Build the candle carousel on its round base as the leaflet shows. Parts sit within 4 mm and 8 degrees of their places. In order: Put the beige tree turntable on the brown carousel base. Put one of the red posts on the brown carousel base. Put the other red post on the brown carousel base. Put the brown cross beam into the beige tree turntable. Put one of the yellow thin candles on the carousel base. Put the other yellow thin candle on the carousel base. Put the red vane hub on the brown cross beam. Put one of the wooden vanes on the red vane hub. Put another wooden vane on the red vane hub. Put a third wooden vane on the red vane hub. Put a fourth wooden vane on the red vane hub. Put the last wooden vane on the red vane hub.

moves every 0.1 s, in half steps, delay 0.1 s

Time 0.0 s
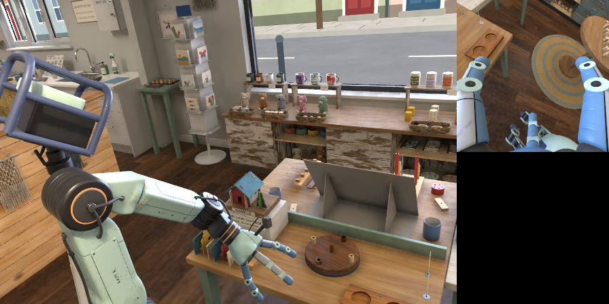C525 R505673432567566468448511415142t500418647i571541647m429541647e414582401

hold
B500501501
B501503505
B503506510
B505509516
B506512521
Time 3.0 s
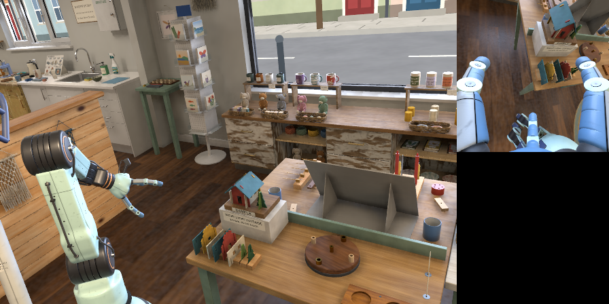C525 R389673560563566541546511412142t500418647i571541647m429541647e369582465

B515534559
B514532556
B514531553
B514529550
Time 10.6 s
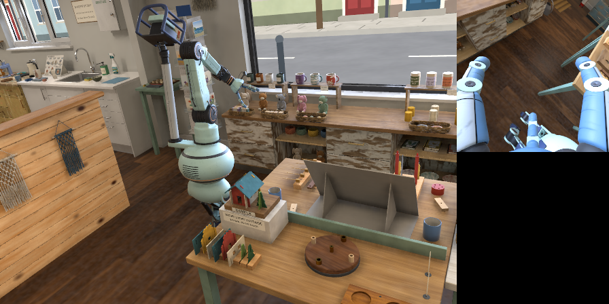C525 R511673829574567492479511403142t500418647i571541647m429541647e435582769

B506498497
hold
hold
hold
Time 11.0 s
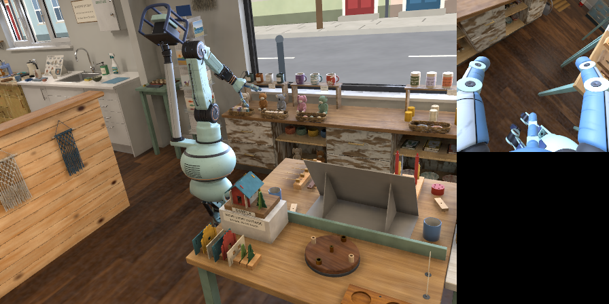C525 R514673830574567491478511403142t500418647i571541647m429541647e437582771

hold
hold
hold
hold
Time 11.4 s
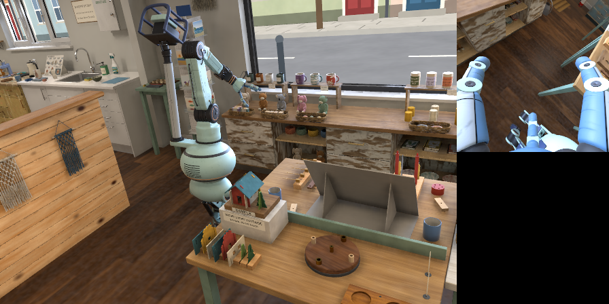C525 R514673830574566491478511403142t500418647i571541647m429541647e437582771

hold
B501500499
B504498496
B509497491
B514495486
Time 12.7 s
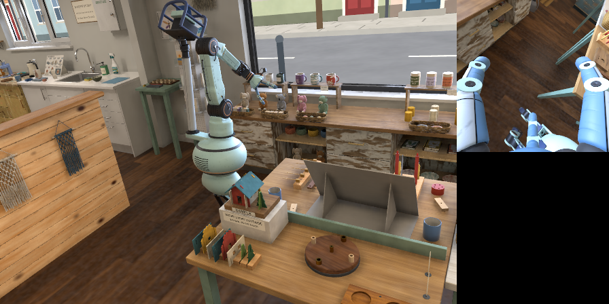C525 R544673831571566478461511409142t500418647i571541647m429541647e456582785

B549480450
B551478447
B555476443
B558475440
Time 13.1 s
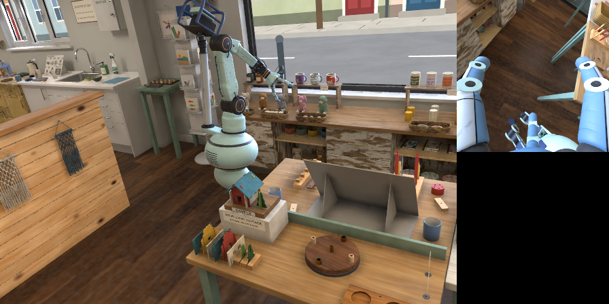C525 R569673827567566467447511416142t500418647i571541647m429541647e475582796

B559474438
B561473436
B563472434
B565471432
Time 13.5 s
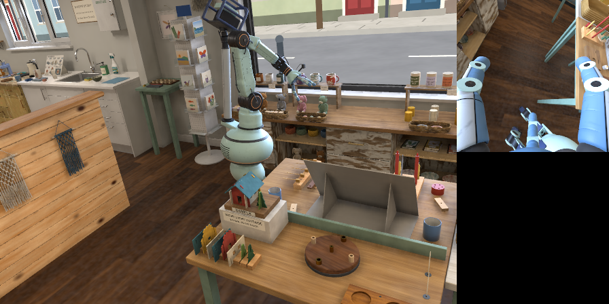C525 R596673819560566456434511426142t500418647i571541647m429541647e501582805

B566471432
B567470430
B568470429
B568469429
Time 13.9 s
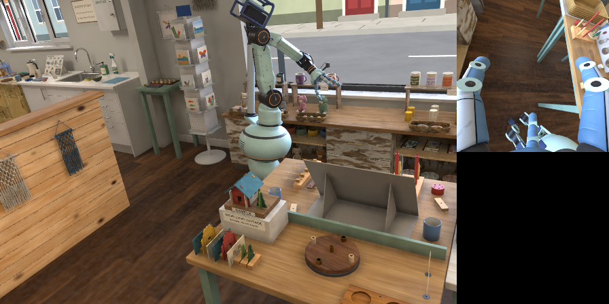C525 R631673801548566443418511443142t500418647i571541647m429541647e531582809

B568469429
B567470430
B567471430
B567471430
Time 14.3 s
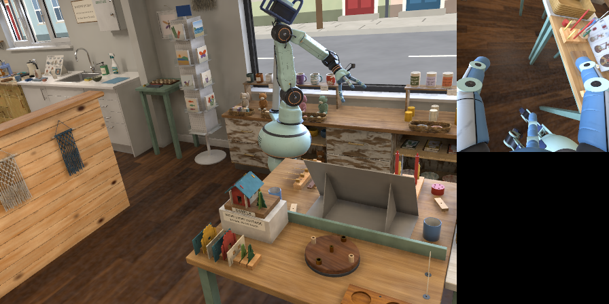C525 R655673780537567435409511460142t500418647i571541647m429541647e562582806

B565471432
B564471433
B562472435
B561473437
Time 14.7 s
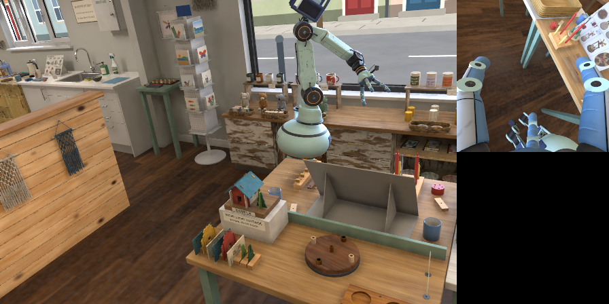C525 R678673749521567428402511482142t500418647i571541647m429541647e591582797

B559475439
B556476442
B553477445
B550479448
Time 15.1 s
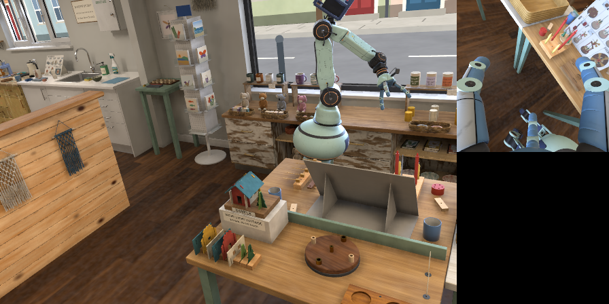C525 R692673721507567426401511500142t500418647i571541647m429541647e615582784

B547481451
B543482455
B540483458
B536485463
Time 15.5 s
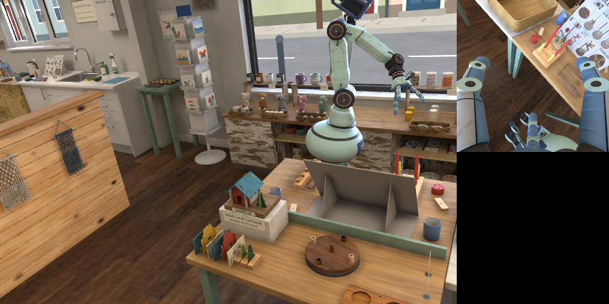C525 R698673697496567425402511515142t500418647i571541647m429541647e632582771

B533487466
B529489471
B525490475
B520492479
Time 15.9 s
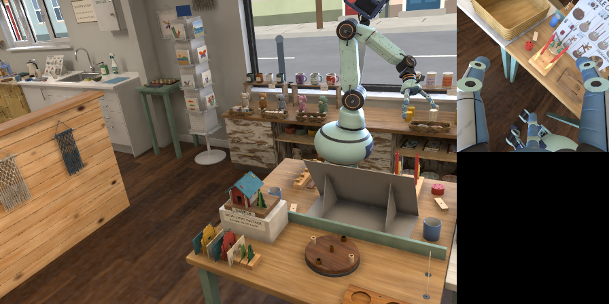C525 R700673681489567426404511524142t500418647i571541647m429541647e642582760

B515494484
B511496489
B507498494
hold
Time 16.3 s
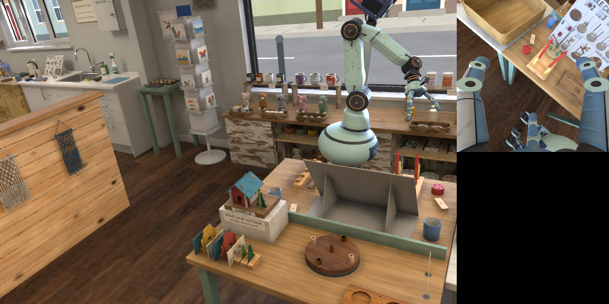C525 R701673674486567427405511528142t500418647i571541647m429541647e647582754

hold
hold
hold
hold
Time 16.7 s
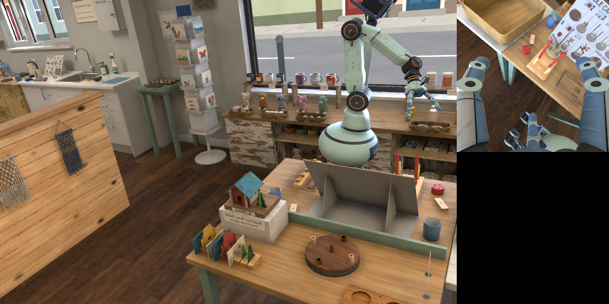C525 R701673674486566427405511529142t500418647i571541647m429541647e647582754

R501498488502504495500t500502500i498499500m502499500
R499496474504508489500t500512500i490494500m510494500
R498494457507516482500i490494500m510494500
R496492443510524474500t500510499i491495499m509495499
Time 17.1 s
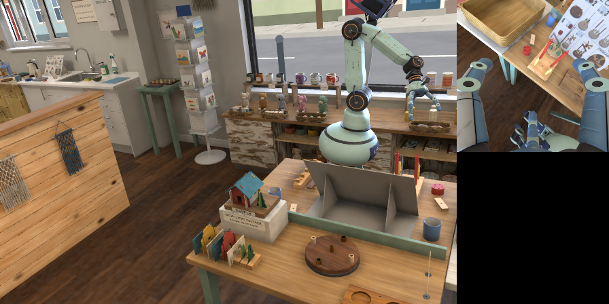C525 R701672670486569429407515533132t500426647i564537647m436537647e649582754

R491490430515534465500t500507499i491495499m509495499
R486488423517544460500t500505500i490495500m510495500
R482486420520552456500t500505500i489494500m511494500
R479486424522558455500t500506500i489494500m511494500
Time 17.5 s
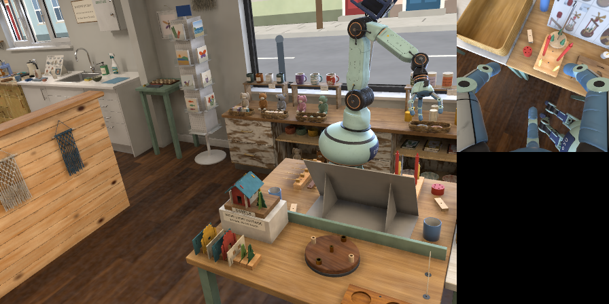C525 R699670655488581442427533561108t500435646i552531647m448531647e657582753

R473486424523564457500t500508500i490494500m510494500
R470488423526568460500t500508500i490494500m510494500
R466488423528572464500t500509500i490494500m510494500
R461488423527576468500t500509500i490494500m510494500
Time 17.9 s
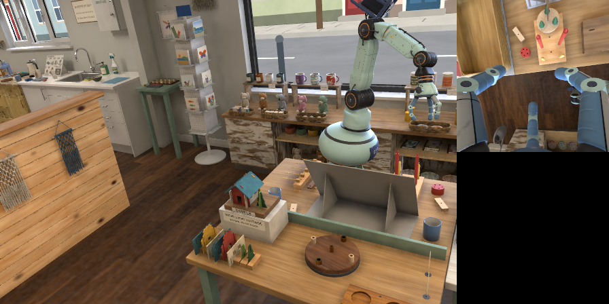C525 R693667638493593464477533592083t500444646i540523647m460523647e667583740

R454490422528576474500t500509500i490494500m510494500
R447492421530576480500t500512500i490494500m510494500
R438494420528570485500t500512500i490494500m510494500
R430496422524562489500t500512500i490494500m510494500
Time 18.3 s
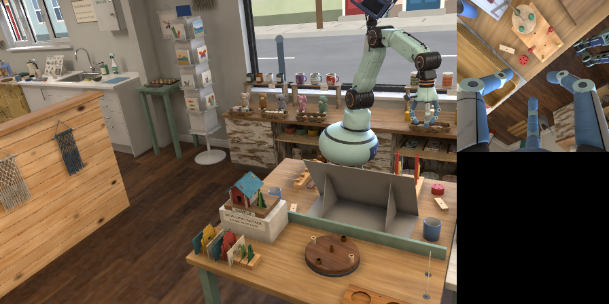C525 R684665624497599486530514594059t500455647i530517647m470517647e670590716

R426500428515538495500t500512500i489494500m511494500
R421504435508516499500t500512500i495497500m505497500
R418514442t500512500i495497500m505497500
R418526449t500504500i498499499m502499499
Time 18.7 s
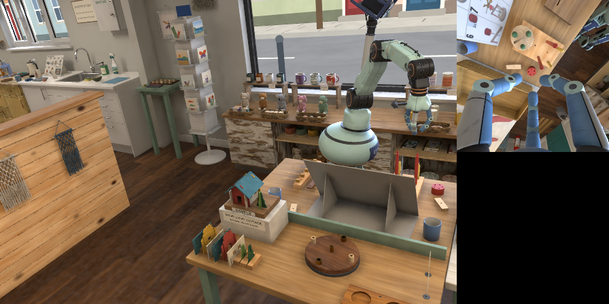C525 R666665606501600501558499581030t500473647i518510647m482511647e665601694

R434538464498500501500t500506497i488493494m512493494
R455546478t500505500i499500500m501499500
R479540492t500507498i493496497m507496497
R495530498t500513494i486492491m514492491
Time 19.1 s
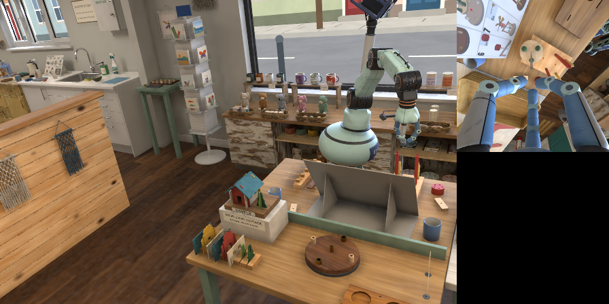C525 R653674599501600501558499581016t500481646i512507645m488507645e659608686

R500516500t500501500i500500501m500500501
Rt500496503i509505504m491505504
Rm491507505
hold
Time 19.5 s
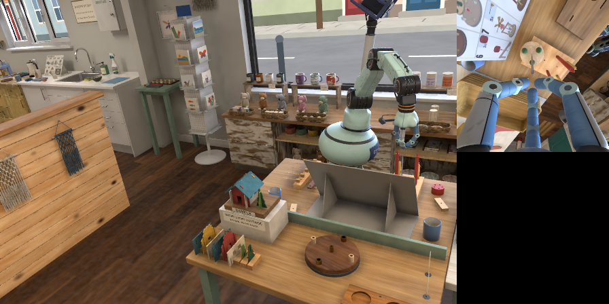C525 R653677599500600500558500581014t500483645i512507645m488507645e659609685

hold
R500508500i501501501
R498520501498500501500
R498530501
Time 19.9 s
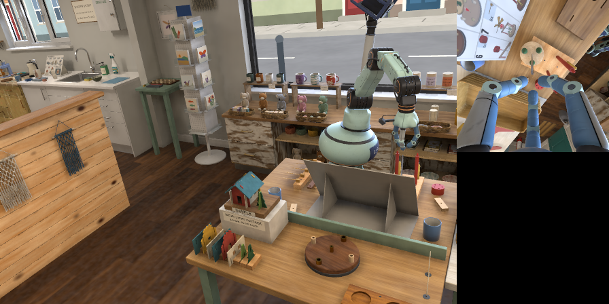C525 R653678599500600500558500581021t500482646i516509646m485509646e659609685

R496536502498500501500
R497540499
R497540499
R500542500
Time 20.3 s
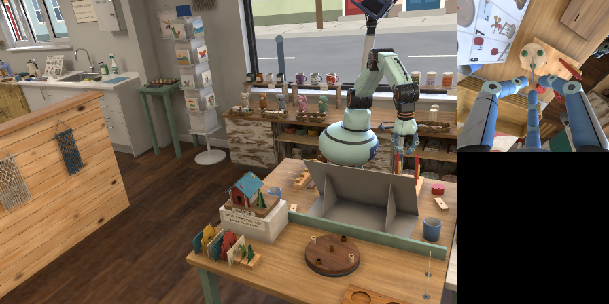C525 R652686599500600499558501581021t500482646i516510647m485509646e659609685

R501542502
R500542500
R500540500
R500540500
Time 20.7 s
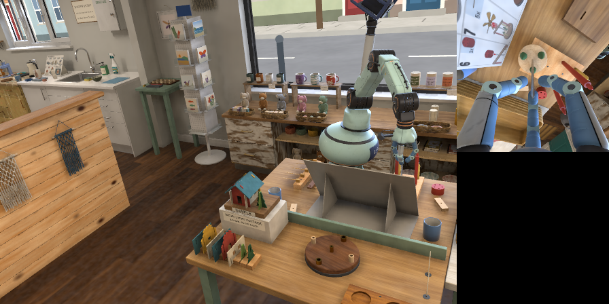C525 R652695599500600499558501581021t500482646i516510647m485509646e659610684

R500538500
R500540500
R500538500
R500530500
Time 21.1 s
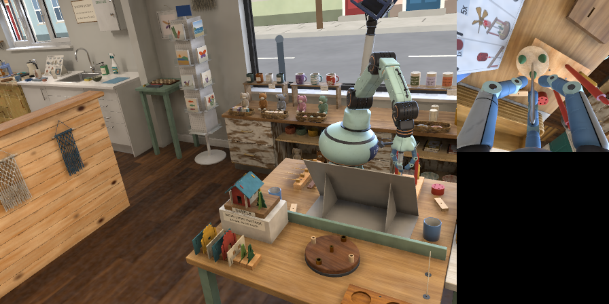C525 R652703599500600499558501581021t500482646i516510647m485509646e659613681

R500522500
hold
hold
R500500500t500505500i496497500m503497500
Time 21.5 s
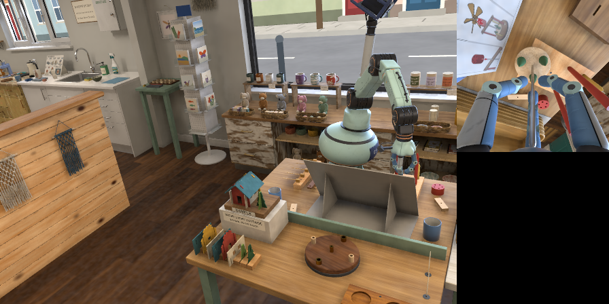C525 R652708599500600499558501581021t500482646i516510647m485509646e659614680

hold
Rt500505500i495497500m504497500
Rt500505500i495497500m504498500
Rt500505500i495498500m504498500
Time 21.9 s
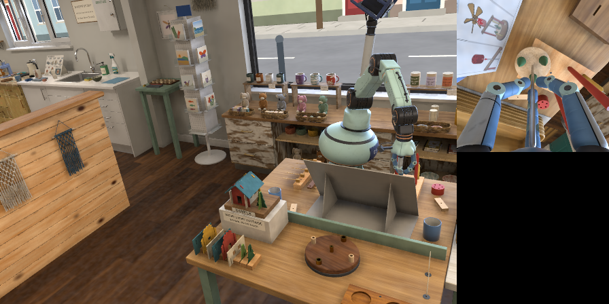C525 R652708599500600499558501581011t500487646i512507647m488507646e659614680

Rt500505500i495497500m504498500
Rt500505500i495497500m504498500
Rt500501500i498499499m501500500
Rt500503498i494497496m505497497
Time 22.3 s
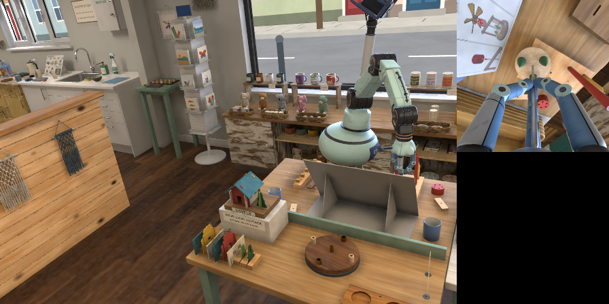C525 R652708599500600499558501581003t500492647i508505648m491505647e659614680

Rt500506496i490495493m509495494
Ri491495494
Ri492496495
hold
hold
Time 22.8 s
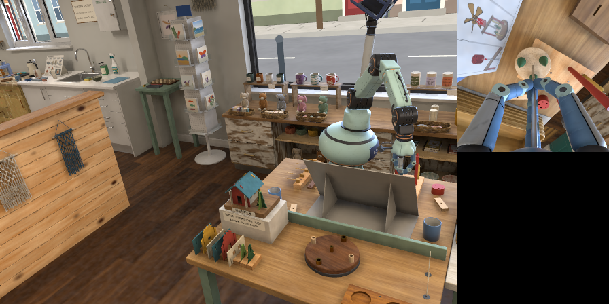C525 R652708599500600499558501581001t500492646i508504646m491505646e659614680

R500488500
R500476500
R500468500
R498464501
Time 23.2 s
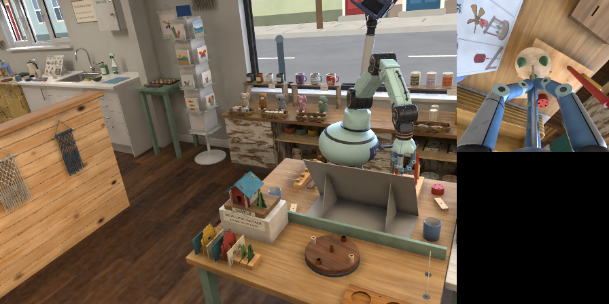C525 R652706599500600499558501581001t500493646i508504646m491505646e659613681

R495458504500504500500
R490452513500506500500
R476444530500510500500
R459438546500516500500
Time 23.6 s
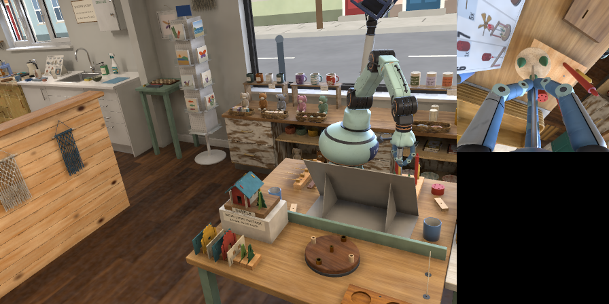C525 R651697600500600498560501580001t500493646i508504646m491505646e659610684

R444442562500522500500
R436450572502524499500
R434456578502526499500
R431462581503528501500
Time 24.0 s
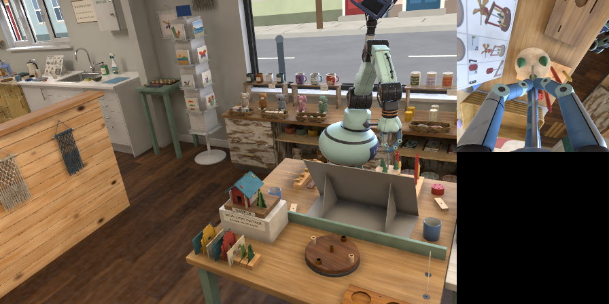C525 R642686611500600498570502572001t500493646i508504646m491505646e655599696

R429466582503530501500
R429468582501532502500
R429470582501532502500
R429474582503530501500
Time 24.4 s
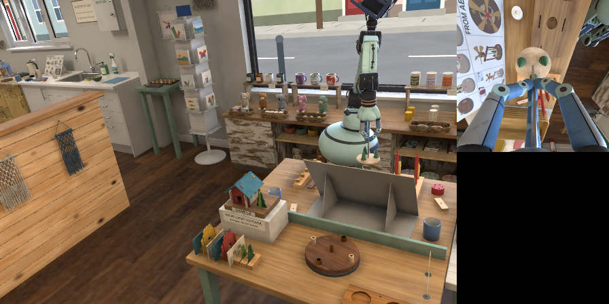C525 R624677631500600498585501552001t500493646i508504646m491505646e653591710

R426476581503530501500
R426476581503528501500
R429476582503526501500
R432478578501522502500
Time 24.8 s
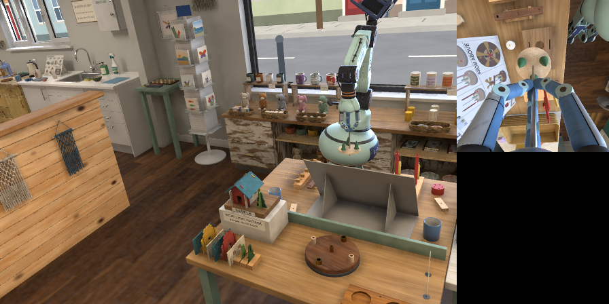C525 R609671648499600498595501532001t500493646i508504646m491505646e652587721

R440482568500516500500
R450486555502512499500i491497496
R464490538503508501500
R478494525
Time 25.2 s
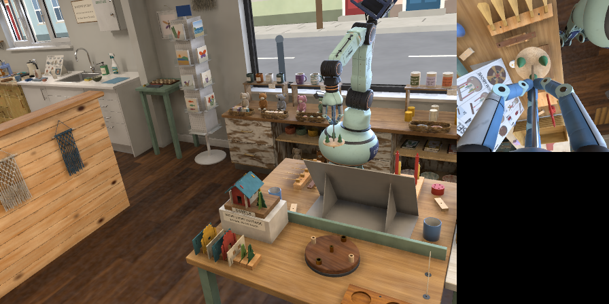C525 R596667663500600498598501519001t500493646i508504646m491505646e651585728

R490496513501502502500
hold
hold
hold
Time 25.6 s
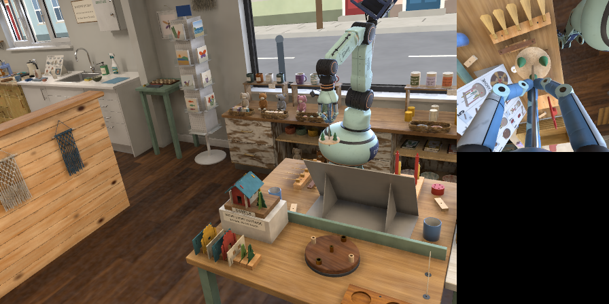C525 R593666667499600499599501517001t500493646i508505647m491505646e651584729

B499501501
B496502504
B491503509
B486505514
